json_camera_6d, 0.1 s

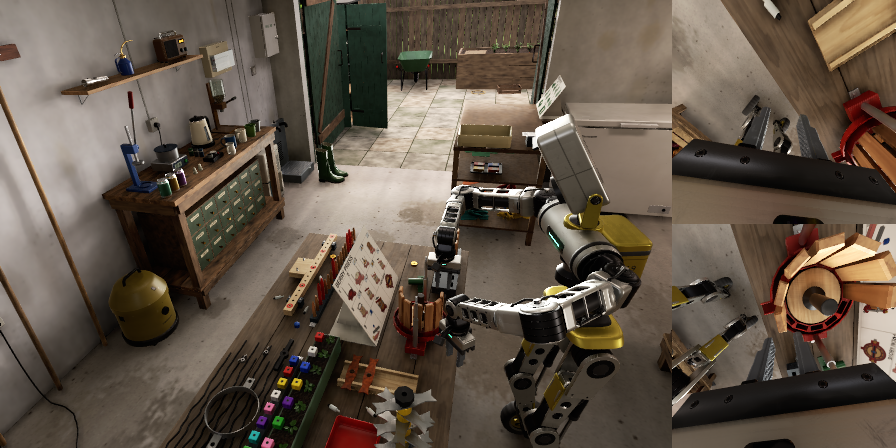R 386 219 1523, 7 87 50, -94 -10 32, 27. L 369 415 1315, 8 86 51, -43 -43 79, 38. Base. Camera 1966, -7 -86 -51
{"right": {"position": [0.386, 0.219, 1.523], "rotation": [-0.324, 0.491, -0.809, -0.943, -0.104, 0.316], "gripper": 0.027}, "left": {"position": [0.369, 0.415, 1.315], "rotation": [-0.901, 0.281, -0.330, -0.425, -0.433, 0.795], "gripper": 0.038}, "base": [0.000, 0.000, 0.000]}

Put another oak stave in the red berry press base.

{"right": {"position": [0.403, 0.180, 1.553], "rotation": [-0.325, 0.492, -0.808, -0.943, -0.101, 0.317], "gripper": 0.029}, "left": {"position": [0.369, 0.415, 1.316], "rotation": [-0.901, 0.280, -0.330, -0.425, -0.432, 0.795], "gripper": 0.038}, "base": [0.000, 0.000, 0.000]}
